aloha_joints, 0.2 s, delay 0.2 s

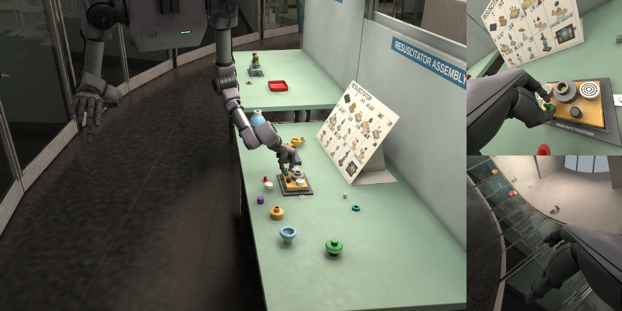R joints -20 14 135 -23 -35 16, 450 -343 472, 69 -31 -65, 71 12 69, 96, tips 15 -12 123, 26 105 124, 5 106 125, -16 106 122, -40 102 103. L joints -17 4 81 -32 -78 119, 230 409 65, 1 0 -100, 30 -95 0, 7, tips 15 -31 124, 22 -62 126, 5 -44 74, -11 -40 66, -27 -37 59. Torso joints 645. Base. Camera 1560 -398 916, -82 35 -45, 40 92 -2
[-0.301, 0.073, 1.413, -0.552, -1.369, 2.080, 0.07, 0.015, -0.031, 0.124, 0.022, -0.062, 0.126, 0.005, -0.044, 0.074, -0.011, -0.040, 0.066, -0.027, -0.037, 0.059, -0.353, 0.238, 2.349, -0.398, -0.619, 0.275, 1.00, 0.015, -0.012, 0.123, 0.026, 0.105, 0.124, 0.005, 0.106, 0.125, -0.016, 0.106, 0.122, -0.040, 0.102, 0.103, 0.645, 0.000, 0.000, 0.000]

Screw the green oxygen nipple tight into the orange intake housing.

[-0.299, 0.074, 1.411, -0.549, -1.371, 2.075, 0.02, 0.015, -0.035, 0.124, 0.022, -0.056, 0.125, 0.005, -0.044, 0.073, -0.011, -0.040, 0.066, -0.027, -0.037, 0.060, -0.353, 0.238, 2.350, -0.398, -0.619, 0.275, 1.00, 0.015, -0.012, 0.123, 0.026, 0.105, 0.124, 0.005, 0.106, 0.125, -0.016, 0.106, 0.122, -0.040, 0.102, 0.103, 0.645, 0.000, 0.000, 0.000]
